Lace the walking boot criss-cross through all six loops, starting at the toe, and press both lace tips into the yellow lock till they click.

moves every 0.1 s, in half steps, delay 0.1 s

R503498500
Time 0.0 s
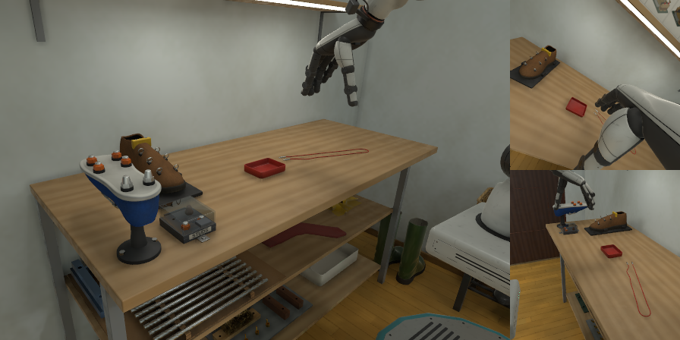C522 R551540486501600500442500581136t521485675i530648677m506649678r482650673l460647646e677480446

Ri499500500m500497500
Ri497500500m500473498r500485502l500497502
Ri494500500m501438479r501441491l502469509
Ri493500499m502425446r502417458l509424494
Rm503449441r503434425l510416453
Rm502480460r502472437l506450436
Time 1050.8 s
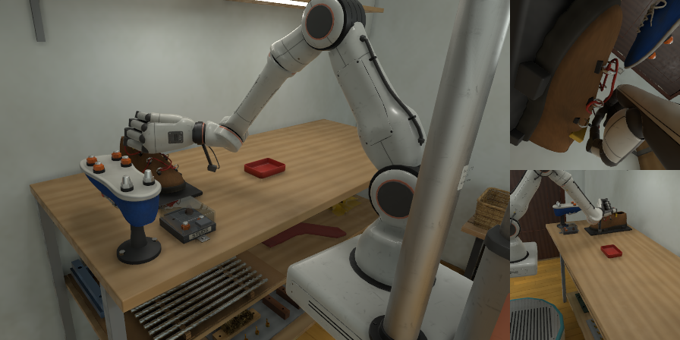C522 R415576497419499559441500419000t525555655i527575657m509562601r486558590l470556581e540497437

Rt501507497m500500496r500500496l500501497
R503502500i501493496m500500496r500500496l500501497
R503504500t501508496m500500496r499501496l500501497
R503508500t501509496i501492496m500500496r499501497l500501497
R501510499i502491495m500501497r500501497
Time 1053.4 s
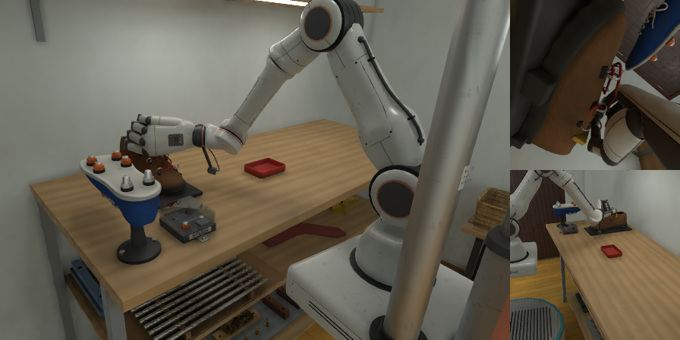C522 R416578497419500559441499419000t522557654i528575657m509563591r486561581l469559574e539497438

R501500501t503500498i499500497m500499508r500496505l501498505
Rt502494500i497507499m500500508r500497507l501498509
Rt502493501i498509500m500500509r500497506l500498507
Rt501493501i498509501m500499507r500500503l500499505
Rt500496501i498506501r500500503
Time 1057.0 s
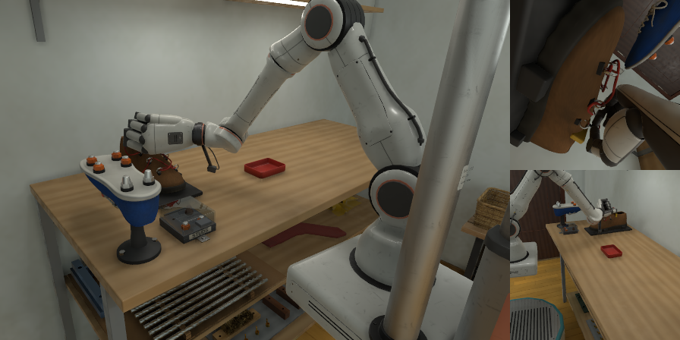C522 R415577497419499559441500419000t524555654i527576656m509562603r486557591l470556583e539497437

Rt501505498i501496498m500500496r499501497l500501497
Rt501506498i501495498m500500496r499501496l501501497
R503496500m500500496r500500496l501501497
R503494500m500500496r500501496l501501497
R503490500m500500496r500501496l500501497
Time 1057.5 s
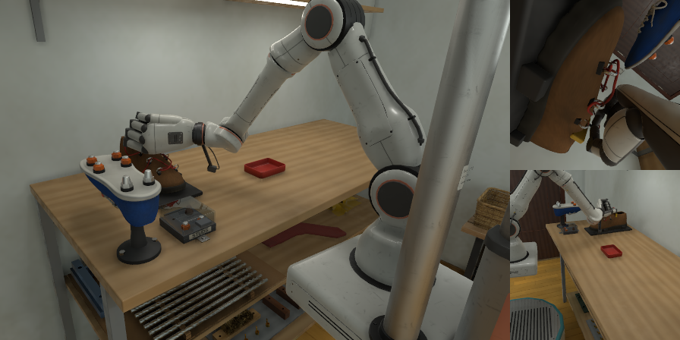C522 R415577497419500559441500419000t525556655i527576657m509562596r486559585l470557578e540497437

R501488499500500500500m500500496r500501496l500501497
R501488499t500507497i501494497m500500496r500501496l500501497
R501490499t500508496i501493496m500501497l500501497
R503490500t500510495i501492495m500501497r499502498
R503492500t501510495i502491495m500502498
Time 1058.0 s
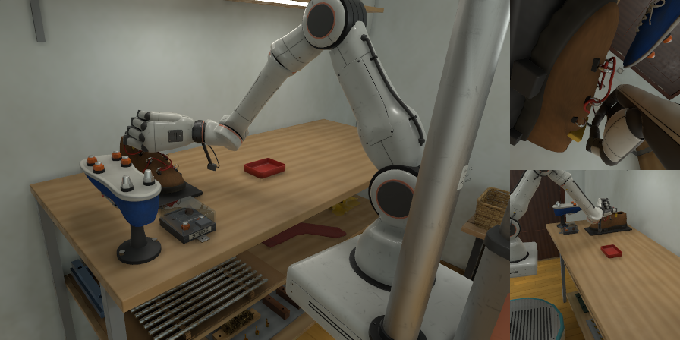C522 R415575497419500559441500419000t525556655i527574656m510563590r486560580l469559573e540496436

Rt501511494
Ri502490495
Rt501512494
Rt501511494i501491495
Rt501512494i501489494
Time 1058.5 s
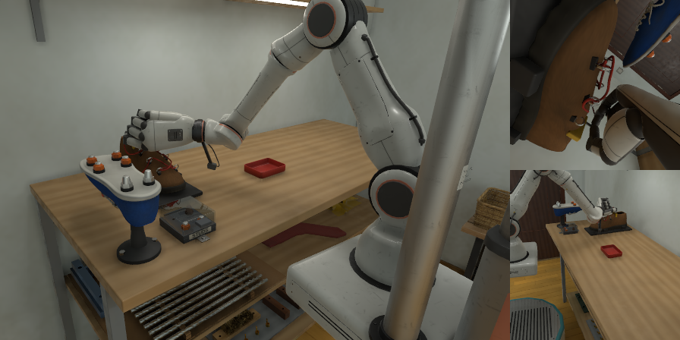C522 R415575497419500559441500419000t525557655i528574656m510564589r485561580l469559573e540496436

Rt501510494i501491495r500500499
Rt500507496i500494497m500500499r500501498l500501499
R503498500i501494497r500501499
R503502500t500506497i501495498
R503504500t500505498i500496499
Rt500504498i500498499m500500502r500499501l501499501
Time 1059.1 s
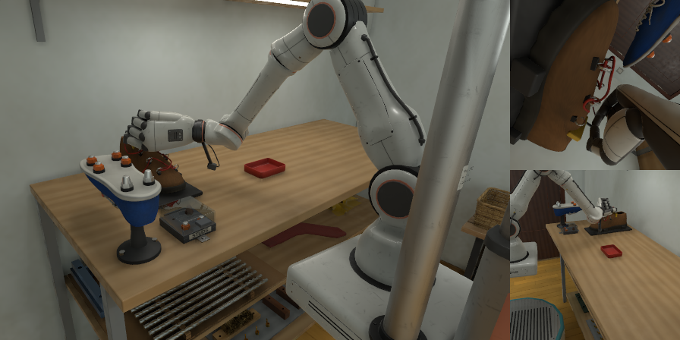C522 R415575497419499559441500419000t525556655i527574656m510564588r486562579l468560572e540496436

Rt500499498i500503499m499498507r500499502l501499502
Rt500495499i499508500m499498512r500495509l502497509
Rt500493500i499509500m500499509r500497513l501497507
Ri499506501r500498510
Rm500500503r500501505l500500502
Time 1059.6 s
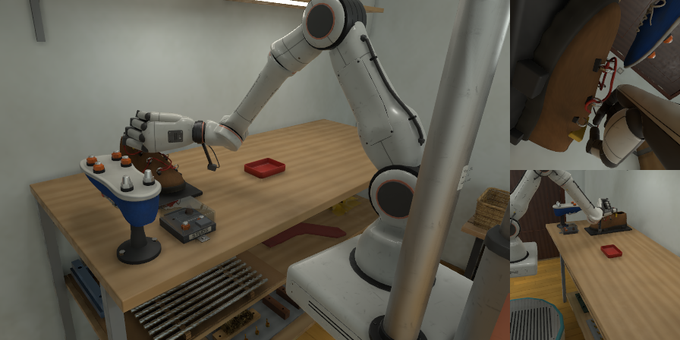C522 R415576498419500559441500419000t524551654i526583656m509562600r486557591l469556580e540496437

Rm500500503r500500502l500500502
R501498499m500500503l501500502
R504498496m500500503l501500502
R509496495m499500503l501500502
R516492491
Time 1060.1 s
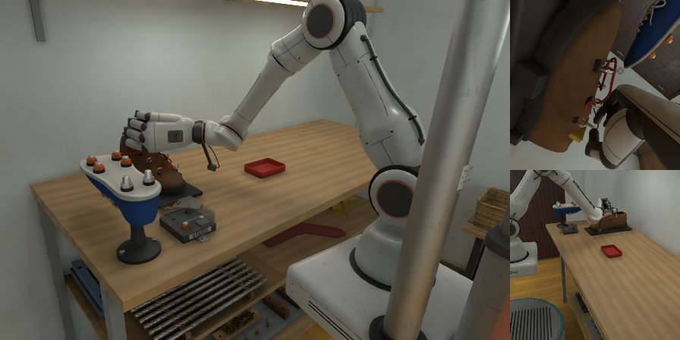C522 R416576497419500559441500419002t524549655i525584657m509562604r486557594l470556583e540496436

R520488487m500500501l500499502
R525482483
R528476480
R525474483
R520478487
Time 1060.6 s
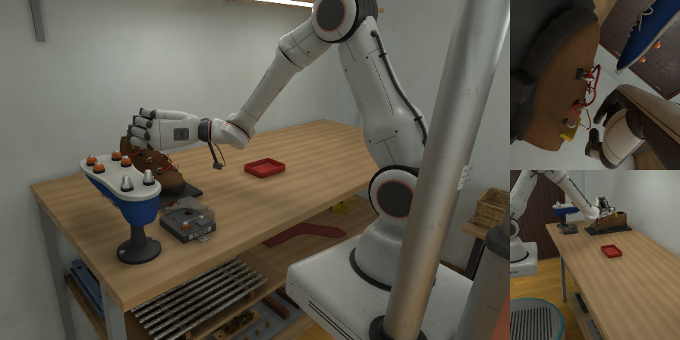C522 R421571493419500559441500419002t524549655i525585657m509561605r486557594l469555585e546491431

R513488491
hold
hold
hold
R504492496499506499500t501499500i500501500
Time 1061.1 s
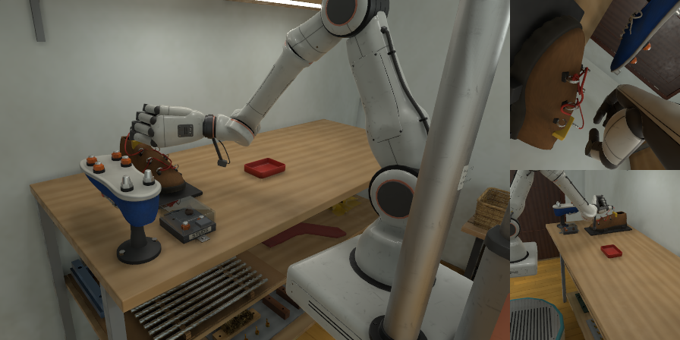C522 R423570491419500559441500419002t524549655i525585657m509561605r486557594l469555585e548490430

R506486492496510496500
R508484488496512496500t500499500
R508484488496512496500
R508484485495510494500
R508482485495512494500
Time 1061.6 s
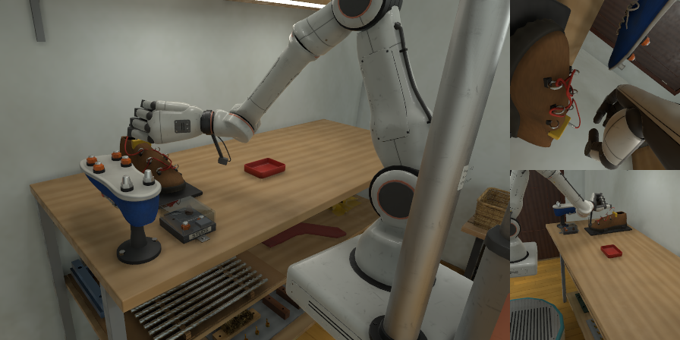C522 R425567489426506567433499426004t524548655i525586657m509562605r486557594l469555585e552486423

R508480482493514493500
R507480480492514491500
R504480475491514490500
R501482472489516491500
R497486467486516488500
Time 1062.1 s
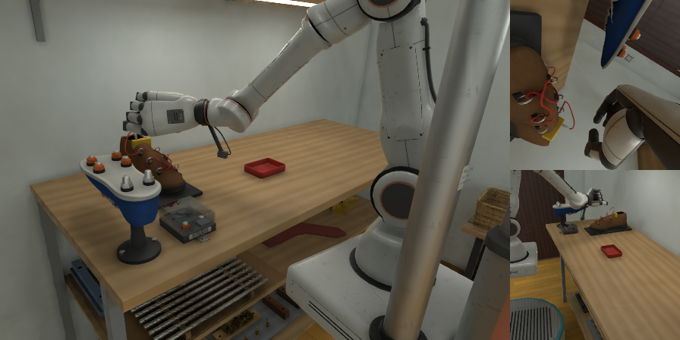C522 R426562484437517576423500436004t524548655i525586657m509562605r486557594l469555585e560482413

R492492464482514486500
R486496461481514485500
R483504461478514482500
R482512462474514480500
R482516468471514480500
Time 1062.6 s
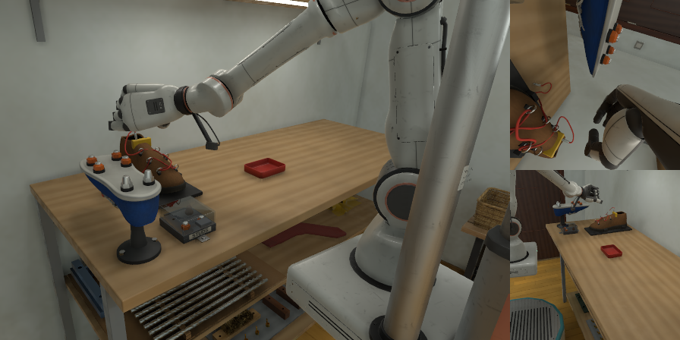C522 R422565474453540578415502448004t524548655i525586657m509562605r486557594l469555585e563481408

R488516478477512483500
R494512487484508488500
R497510494486506491500
R496508493488504492500
R498506491492502497500
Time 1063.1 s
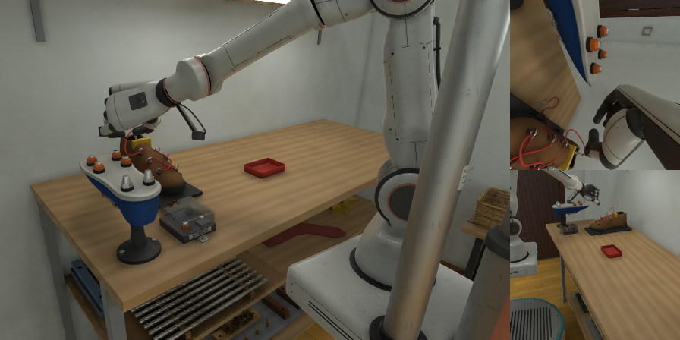C522 R421570471465558573411505454004t524548655i525586657m509562605r486557594l469555585e559482409

hold
hold
R501498499500500500500
R501498499
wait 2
R497500500497500497500
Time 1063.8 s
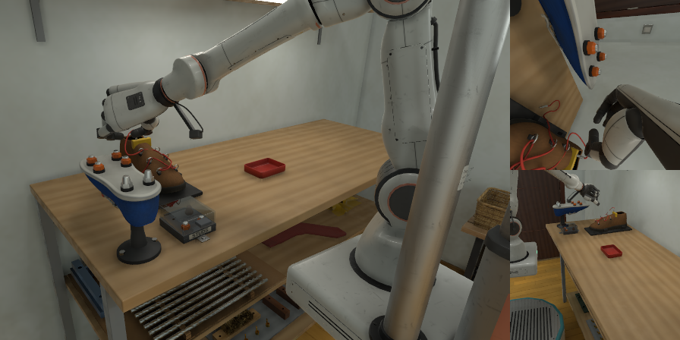C522 R420570470465559573411504454004t524548655i525586657m509562605r486557594l469555585e559482409

R493504498496498493500
R490506498495498491500
R490506498493498490500
R489506499493498490500
R485508498492498488500
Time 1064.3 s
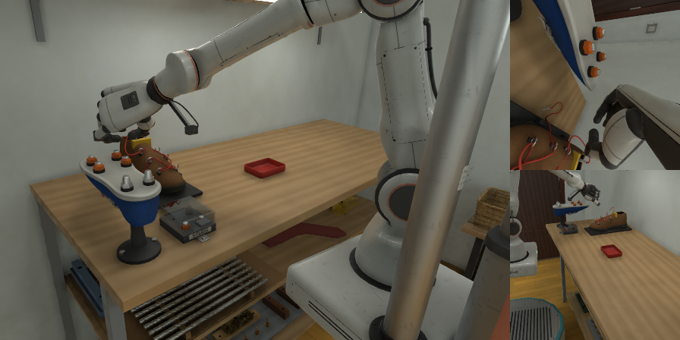C522 R418572470470565570412509453004t524548655i525586657m509562605r486557594l469555585e554484410

R483510496491498484500
R482512498488496481500
R480516499485496481500
R477518499483494481500
R476522500481492479500
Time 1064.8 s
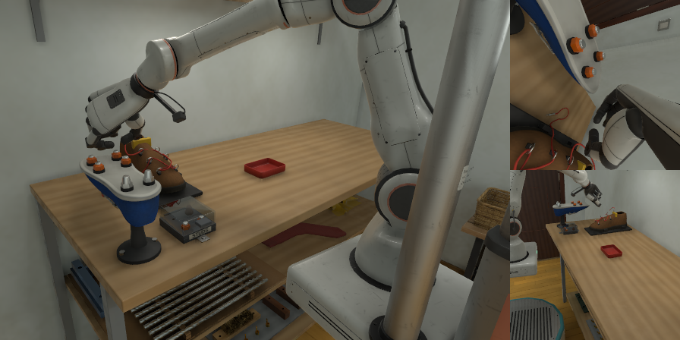C522 R413577469480576561416519449004t524548655i525586657m509562605r486557594l469555585e543488415

R477524502478492479500
R479528500476492479500
R480530502473490479500
R483534502471488480500
R486534505471488483500
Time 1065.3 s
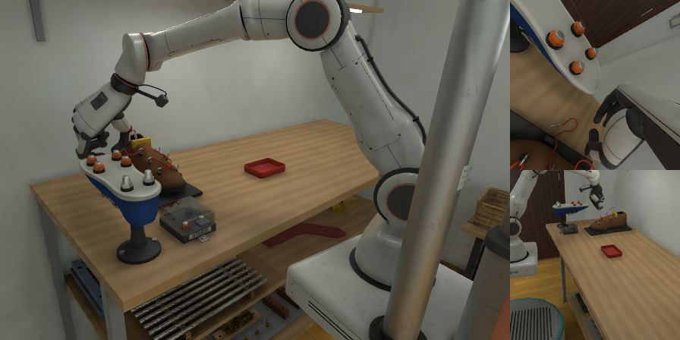C522 R407586468493591541426523437004t524548655i525586657m509562605r486557594l469555585e525502425

R487534504470488484500
R490534504469490487500
R491534505472490490500
R494530505475490493500
R497528503480494496500
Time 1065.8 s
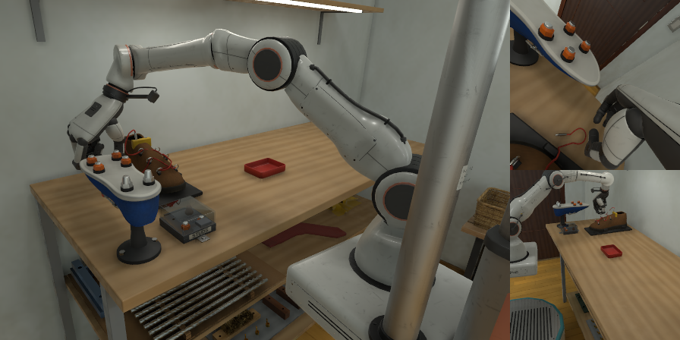C522 R404596467502599515436513424004t524548655i525586657m509562605r486557594l469555585e510524438

R499524501486496499500
R499520501493498498500
R499518501
R499514499
R501512499500500500500
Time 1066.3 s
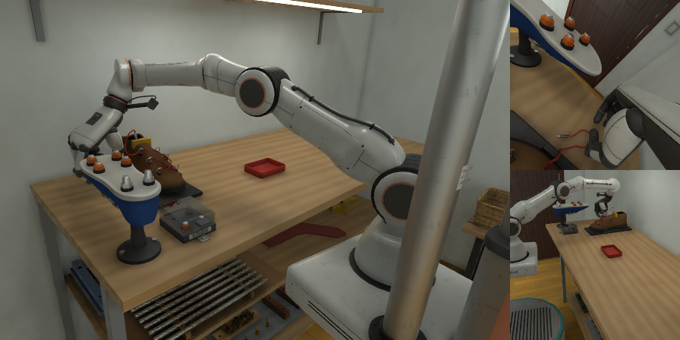C522 R403603467503600506439507421004t524548655i525586657m509562605r486557594l469555585e507532441

R501510499
R500508500
hold
hold
hold
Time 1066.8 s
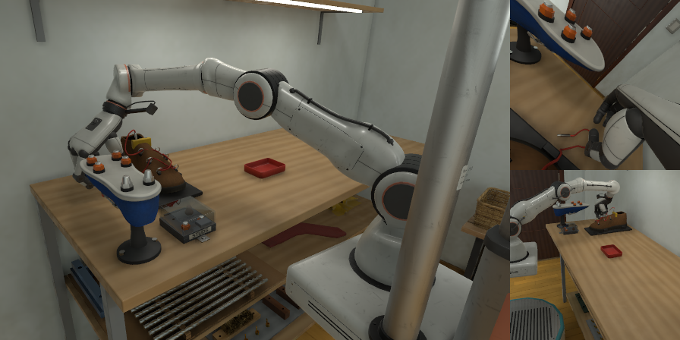C522 R403605467504600506439507421004t524548655i525586657m509562605r486557594l469555585e507533441

R503502497497498500500i500499499
R503510497
R501520499500498500500t500501500i500499500
R500524497499496501500
R500526497499494501500
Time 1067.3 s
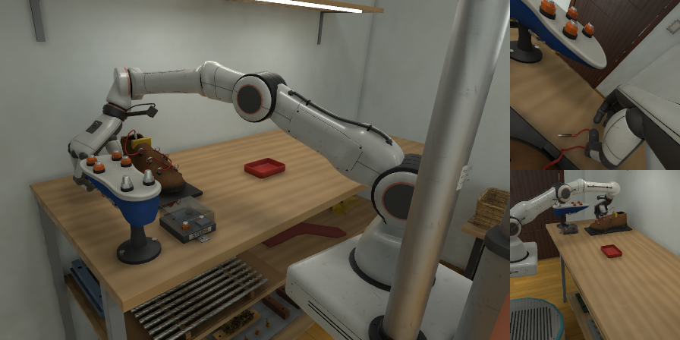C522 R402609467504600505440506420003t524549655i525585657m509562605r486557594l469555585e506536442

R503526497
R503520497500498500500
R501514499
R501508499
R503504497
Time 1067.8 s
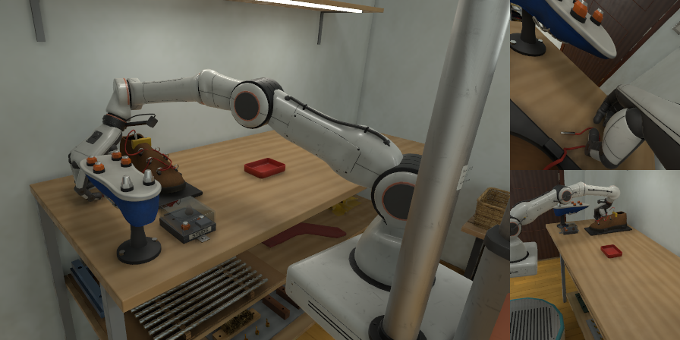C522 R402615466503600505442506419002t524549654i526584656m509562605r486557594l469555585e505539442

hold
R503502500
hold
Ri499501501
hold
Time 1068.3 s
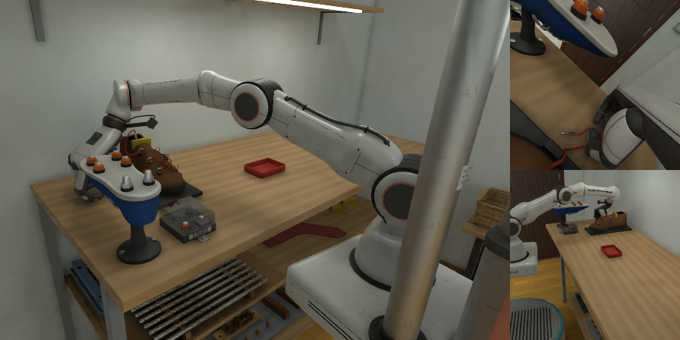C522 R402615466503600504442506419002t524549655i525584656m509562605r486557594l469555585e505539442

Ri499502501
R503500500t500502500i500499501
Rt500505500i500496501
hold
Rt500504500i501495500
Rt500503500i501495500
Rt500503500
Rt500503500i500496501
